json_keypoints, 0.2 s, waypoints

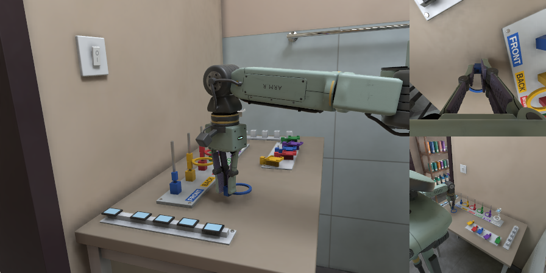R 616 304 47, 0 0 -100, 94 -34 0, 13. Base. Camera 364 935 324, 42 -88 -22, -90 -42 -5
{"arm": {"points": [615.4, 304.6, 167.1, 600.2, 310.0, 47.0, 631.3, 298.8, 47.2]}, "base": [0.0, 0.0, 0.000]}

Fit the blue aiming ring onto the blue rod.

{"arm": {"points": [636.4, 304.9, 206.5, 628.1, 309.7, 86.5, 645.5, 299.6, 86.6]}}
